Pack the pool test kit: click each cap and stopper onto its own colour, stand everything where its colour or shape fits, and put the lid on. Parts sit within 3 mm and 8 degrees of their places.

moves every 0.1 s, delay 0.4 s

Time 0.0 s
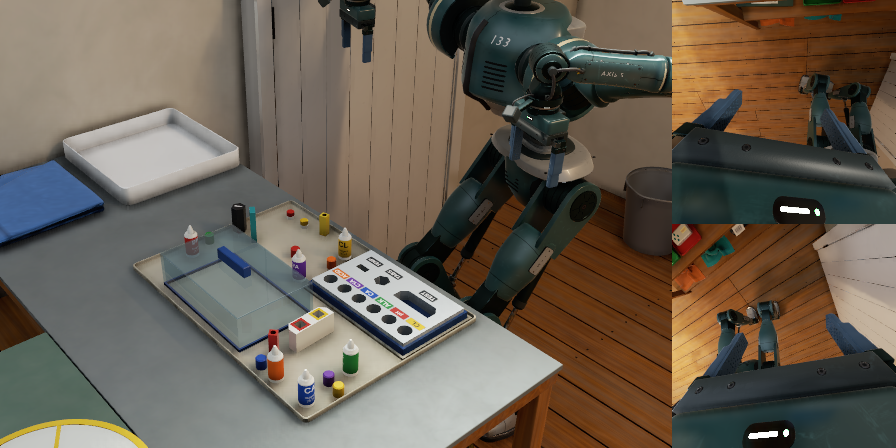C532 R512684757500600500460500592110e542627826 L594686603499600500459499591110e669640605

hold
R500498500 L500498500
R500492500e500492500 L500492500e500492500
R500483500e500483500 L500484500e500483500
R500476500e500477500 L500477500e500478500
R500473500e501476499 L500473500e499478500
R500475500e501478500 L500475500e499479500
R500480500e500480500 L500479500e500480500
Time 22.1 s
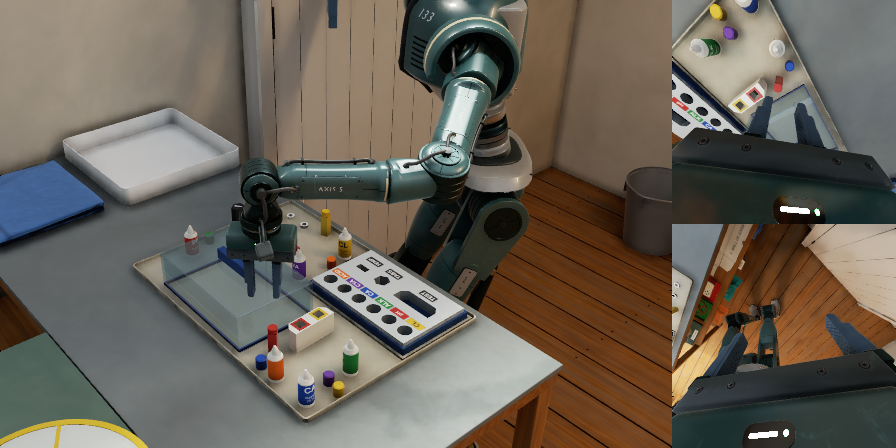C532 R497661754500600500498500600110e551604806 L466710536500600500400499505032e539661554

L501532496499492500500
L500520498
L500511500500498500500
L500504500
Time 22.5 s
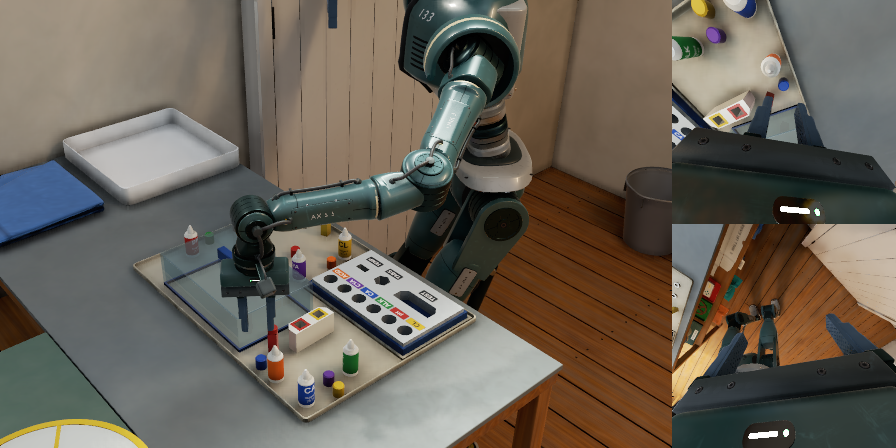C532 R497661754500600500498500600110e551604806 L466729530500600501401500489032e536667557

hold
hold
hold
L501507500
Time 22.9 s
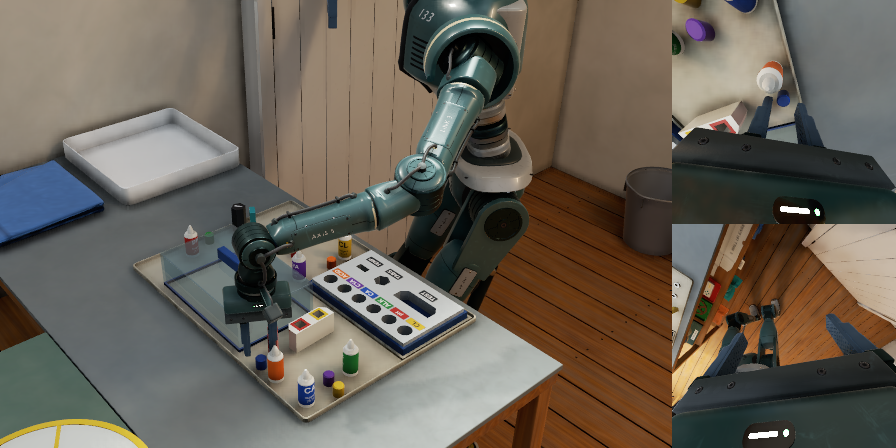C532 R497661754500600500498500600110e551604806 L466737529500600500402500482032e535669558

L501513500
L500515500
L500511500
L500506500
hold
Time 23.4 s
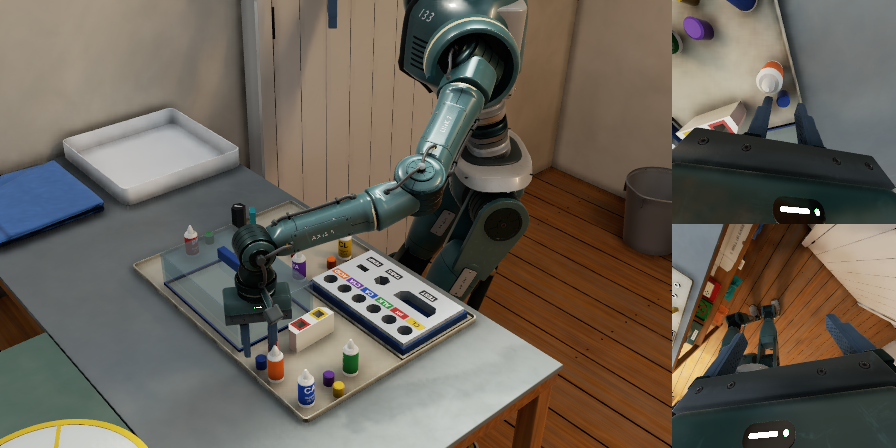C532 R497661754500600500498500600110e551604806 L466739530500600500402500482032e534670559

hold
hold
L500500500500500500468
hold
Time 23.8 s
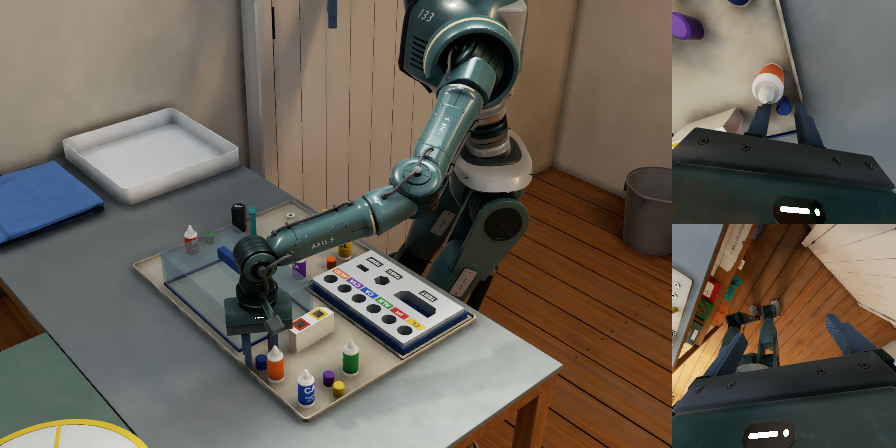C532 R497661754500600500498500600110e551604806 L466743530500600501402500482032e533671560

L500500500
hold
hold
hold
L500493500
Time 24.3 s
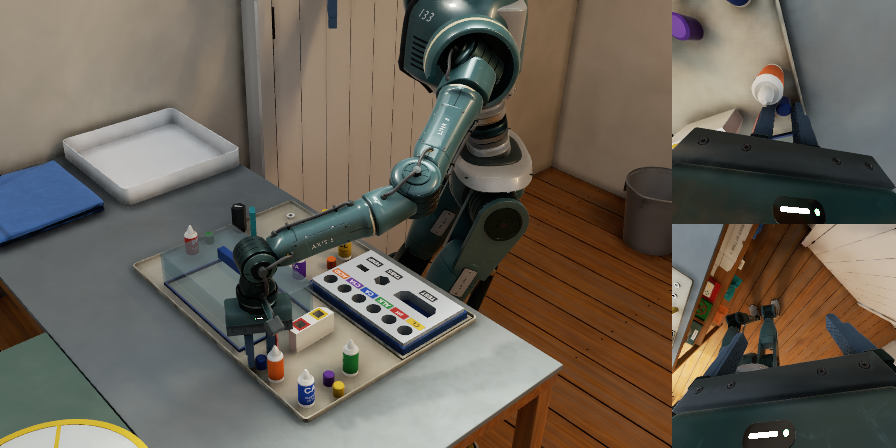C532 R497661754500600500498500600110e551604806 L466742530500600500402500482019e533671560

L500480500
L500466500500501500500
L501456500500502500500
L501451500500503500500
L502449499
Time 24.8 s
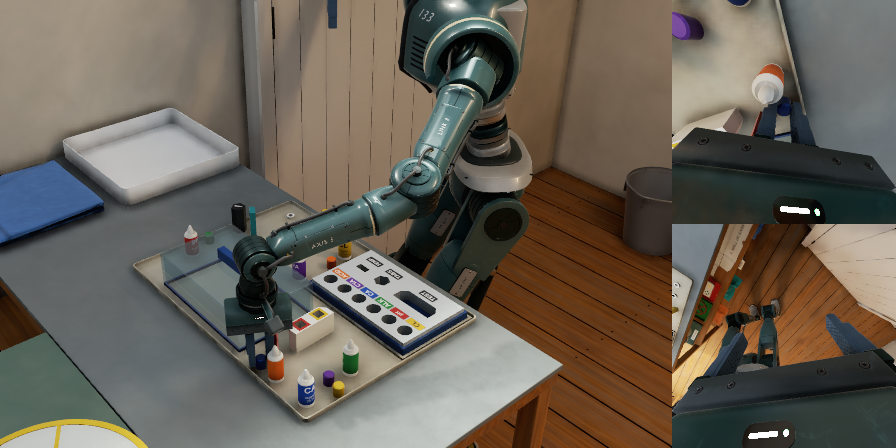C532 R497661754500600500498500600110e551604806 L466740530500600500402500483019e534670559

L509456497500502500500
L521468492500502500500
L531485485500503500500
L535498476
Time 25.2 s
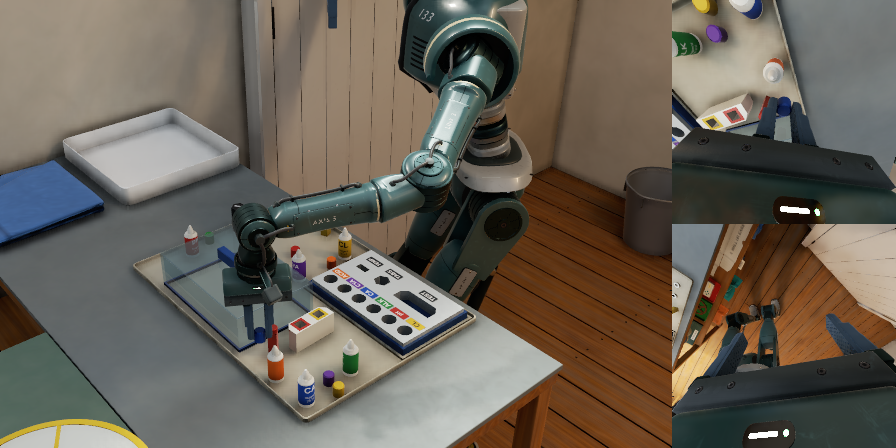C532 R497661754500600500498500600110e551604806 L467722529500600500401500486020e538663555

L534509468501502500500
L526516462501502500500
L517520465500502500500
L510522473499502500500
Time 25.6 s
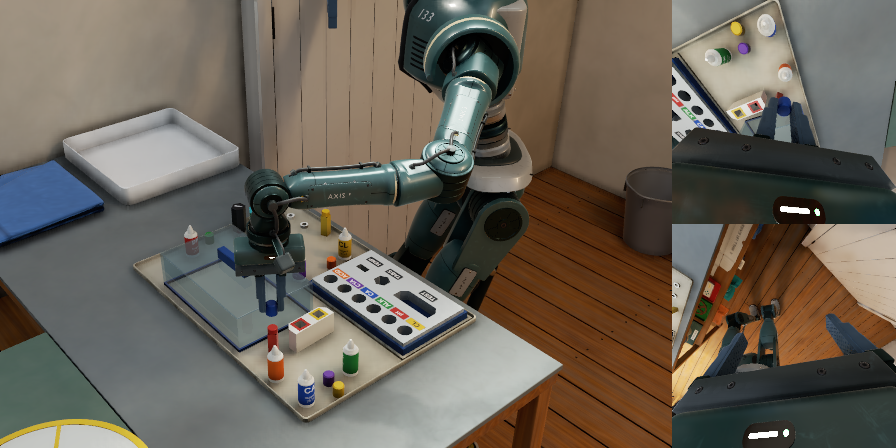C532 R497661754500600500498500600110e551604806 L476711524499600500401499489019e549656550

L505519483
L501512492
L500506498
hold
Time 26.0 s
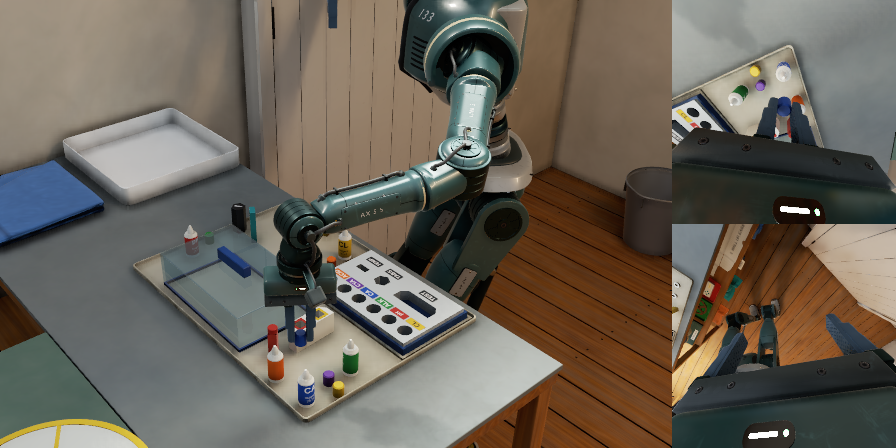C532 R497661754500600500498500600110e551604806 L485716511499600501400499491019e550656550

L500501500
hold
hold
L500502501
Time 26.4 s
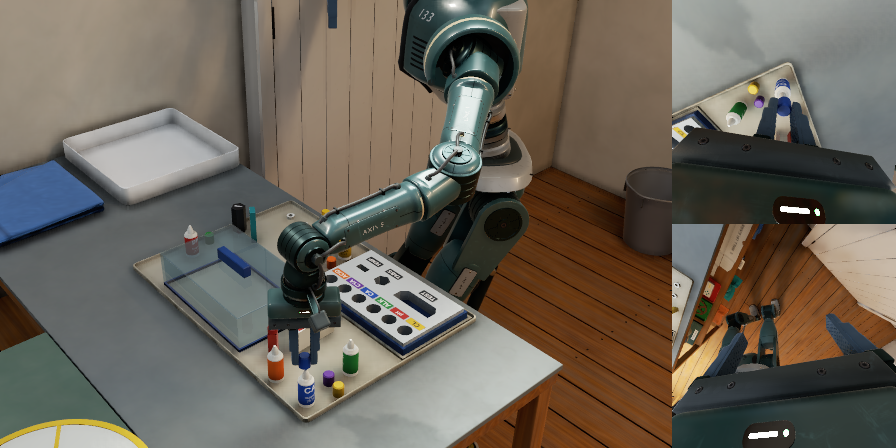C532 R497661754500600500498500600110e551604806 L487722507500600500400500492019e548659551

L500505502
L500510501500500499500
L500513500
L500513500
L501511500500500500500
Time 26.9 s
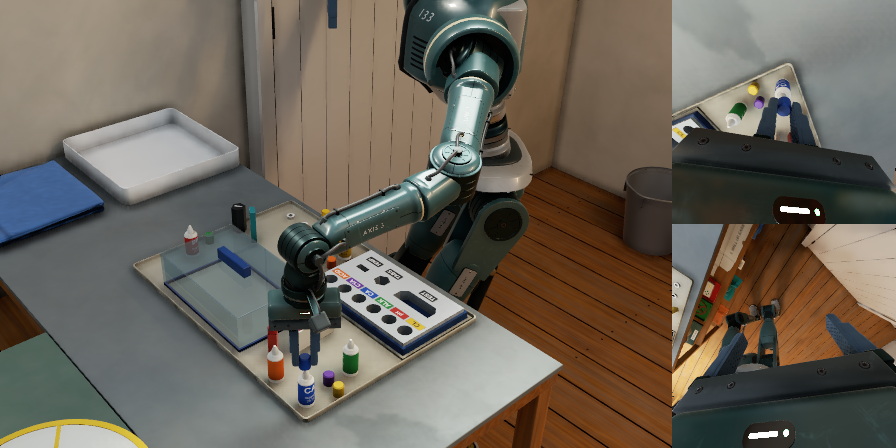C532 R497661754500600500498500600110e551604806 L487723507500600500400500492019e548659551

L500511500
L500513500
L500514500
L499511500
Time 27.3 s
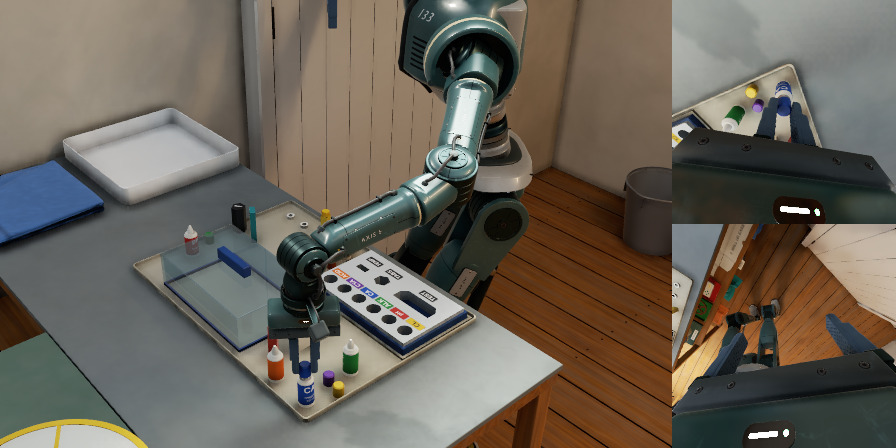C532 R497661754500600500498500600110e551604806 L487728507500600500400501492019e546661552

L499503501e502496499
L500494501
L500492500
L500493500
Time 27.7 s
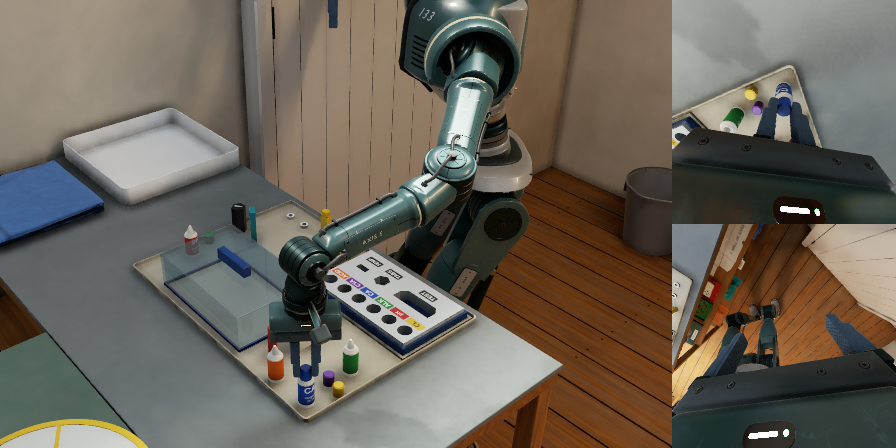C532 R497661755500600500498500600110e551604806 L487729507500600500400500492019e546662552

hold
hold
hold
hold
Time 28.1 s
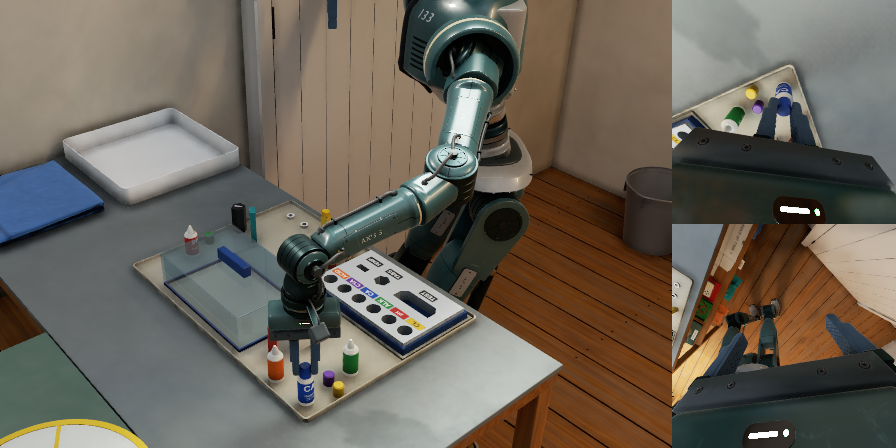C532 R497661754500600500498500600110e551604806 L487727507500600500400500492019e547660551

L500504500
L500508500
L500507500
hold
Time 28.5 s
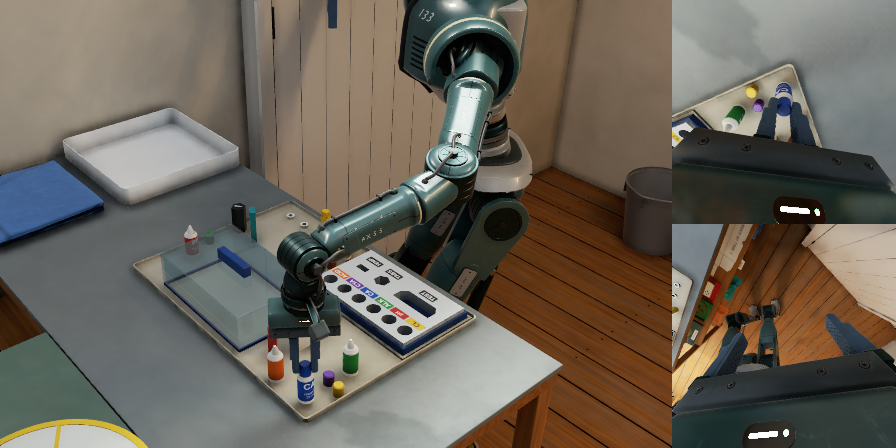C532 R497660754500600500498500600110e551604806 L487726507500600500400500492019e547660551

hold
L500501500500500500513
hold
hold
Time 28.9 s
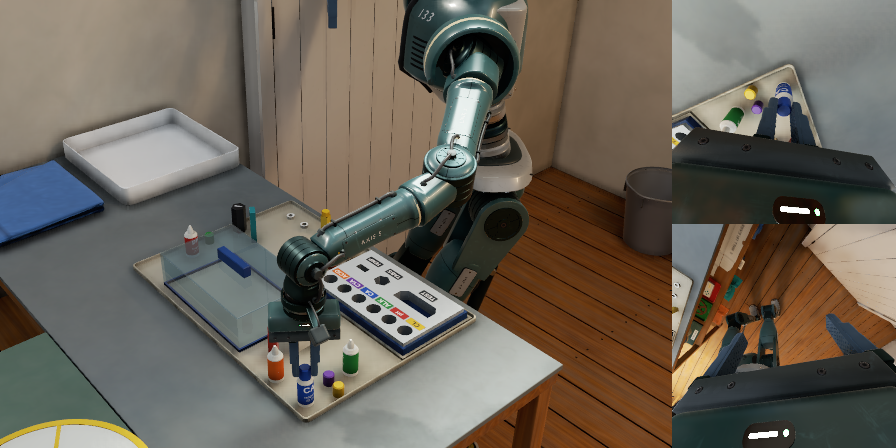C532 R497661754500600500498500600110e551604806 L487729507500600500400500492019e546661552

hold
L501493501
L502480502500501500500
L508476510500503500500
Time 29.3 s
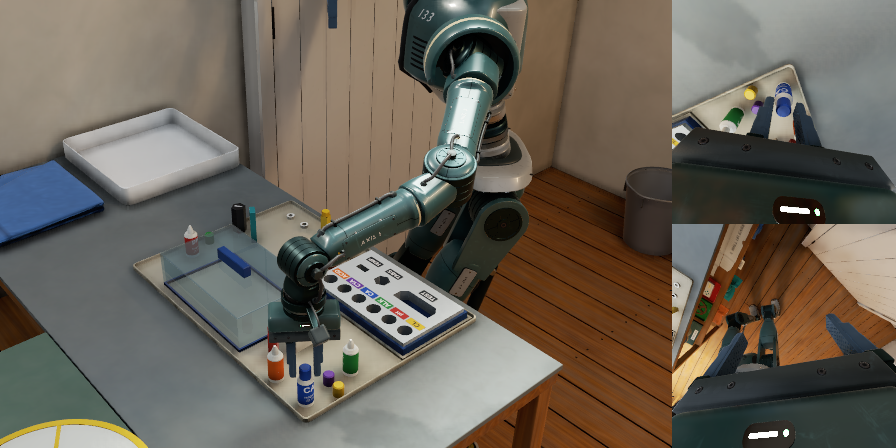C532 R497661754500600500498500600110e551604806 L487729507500600500400500492032e546661552

L519487524500505500500
L524503531500506500500
L518515526501506500500
L510520516501504500500
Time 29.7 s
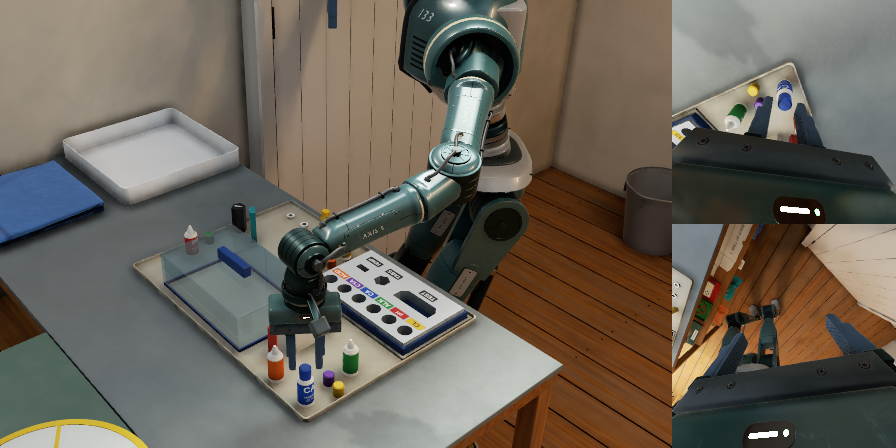C532 R497661754500600500498500600110e551604806 L488723509500600500400500494032e551657550

L504516506501503500500
L501508501
hold
L500501500
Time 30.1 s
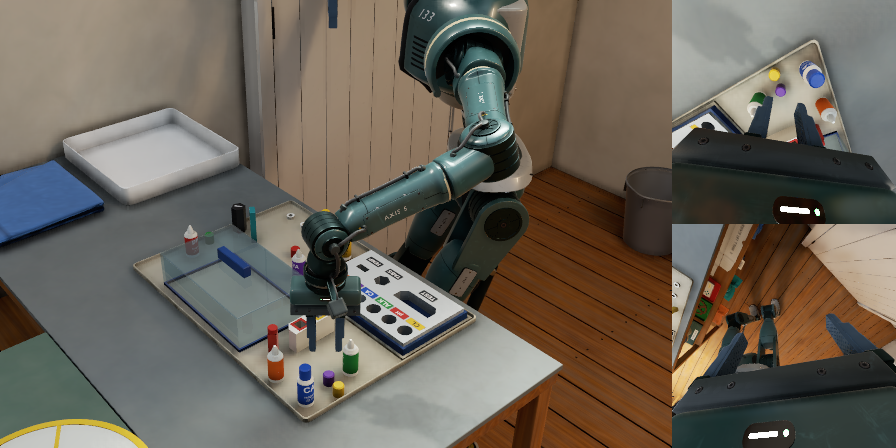C532 R497661754500600500498500600110e551604806 L496727518500600500400500502032e561646547

hold
hold
L501516500
L501531500
L501535500
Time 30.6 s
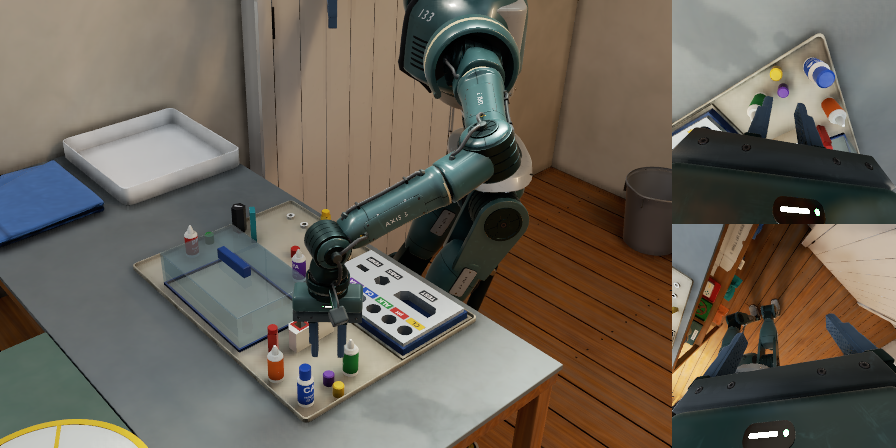C532 R497661754500600500498500600110e551604806 L496729519500600501400500503032e561647547

L500528500
L500516500
L500506500
hold
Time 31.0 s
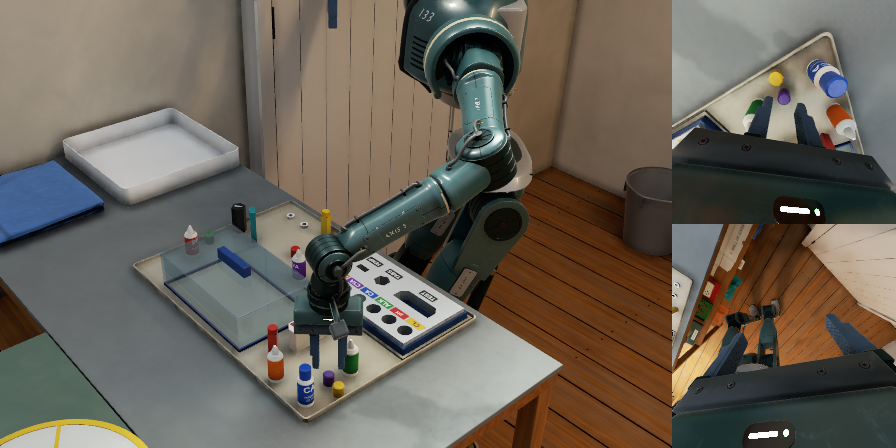C532 R497661754500600500498500600110e551604806 L497739519500600501400500503032e559653548

hold
L500499500500500500468
hold
hold
hold
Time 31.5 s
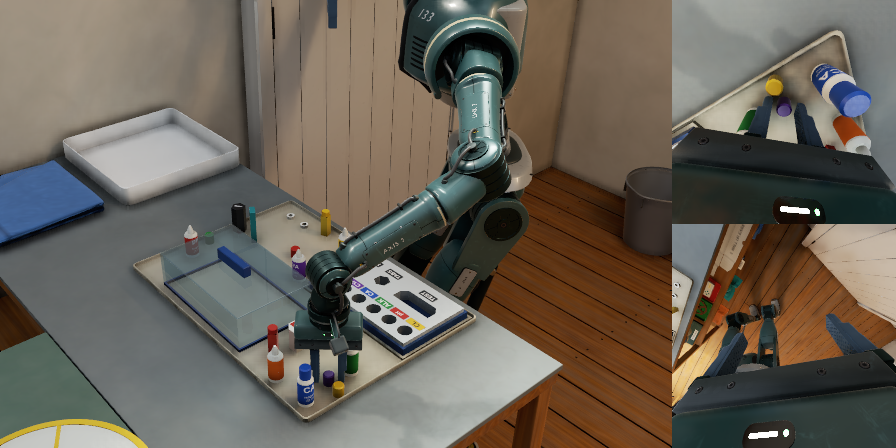C532 R497661754500600500498500600110e551604806 L497743519500600501400500503032e558656549

L500493500
L499479501
L495467507500501500500
L489461518500503500500
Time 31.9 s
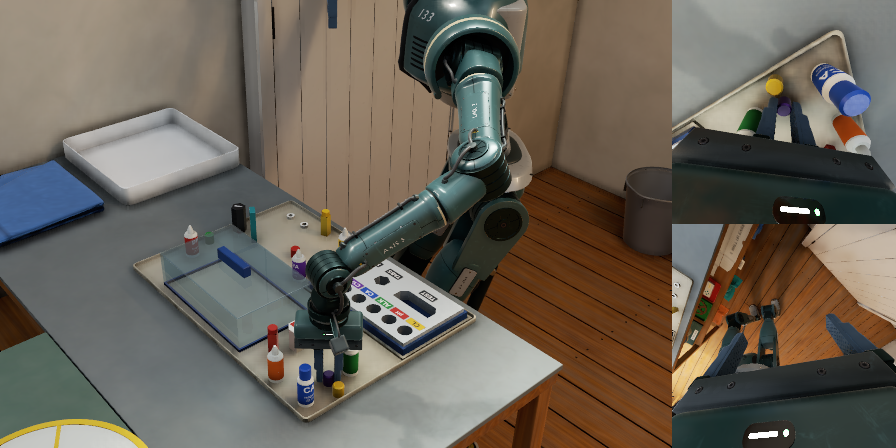C532 R497661754500600500498500600110e551604806 L497743519500600501400500503019e558656548

L484464528500504500500
L479470536500503500500
L477478542501503500500
L478484545501504500500
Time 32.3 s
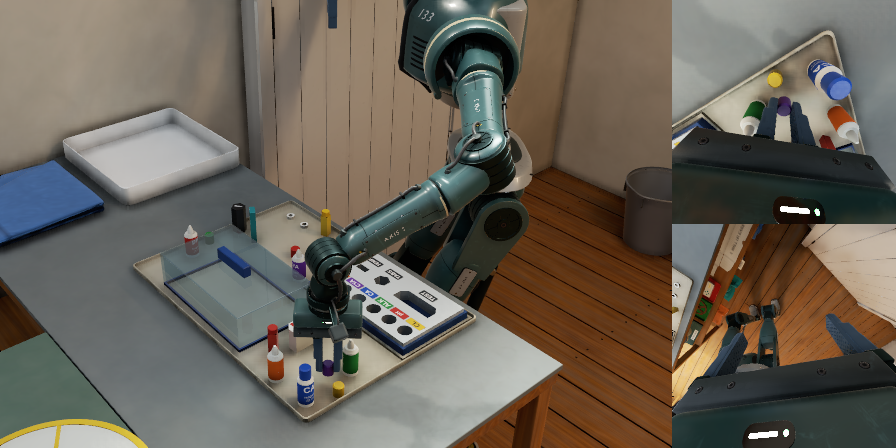C532 R497661754500600500498500600110e551604806 L495733521500600500400500504019e561648547

L479490548500504500500e490513502
L482494549500503500500e488514503
L486497551500504500500e487514503
L490500552501504500500
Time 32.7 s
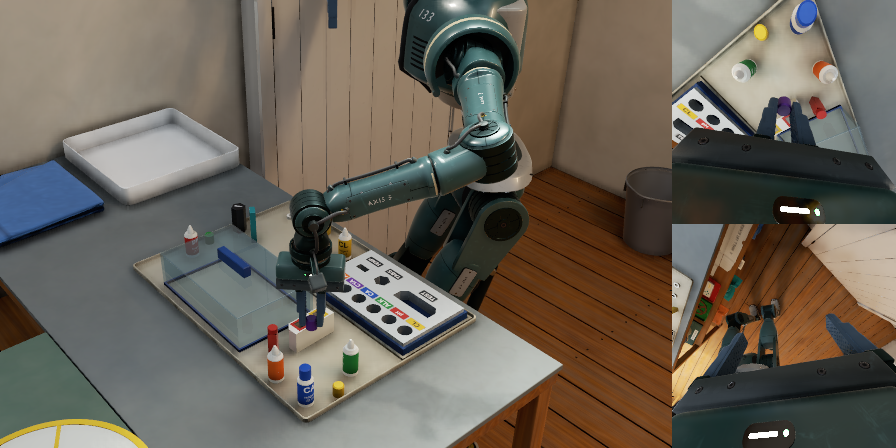C532 R497661754500600500498500600110e551604806 L487721537500600501400500509019e559649547

L494501553501504500500
L497502553501503500500
L500503553500503500500
L503504553500504500500
